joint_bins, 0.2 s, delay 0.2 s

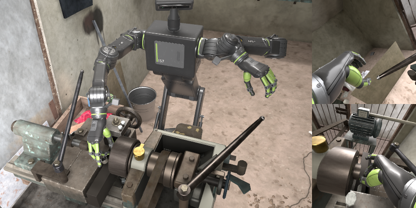R joints 102 3 -110 30 -70 48 -136, 743 -28 1099, 4 44 -89, 99 -16 -3, 35, tips 15 36 124, 25 120 117, 4 52 124, -12 92 122, -27 92 108. L joints 139 65 -108 110 51 -116 82, 442 468 1274, 18 38 -91, -40 -81 -42, 47, tips 15 -16 124, 21 -77 125, 3 -78 125, -12 -79 122, -27 -80 109. Torso joints 438. Camera 1326 412 1940, -70 -29 -66, -35 94 -4

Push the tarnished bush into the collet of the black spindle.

129 128 128 128 128 129 128 117 128 128 128 129 134 123 128 128 128 128 128 128 128 128 128 128 128 128 128 128 128 128 124 128 128 128 128 128 128 128 128 128 128 128 128 128 128 128 128
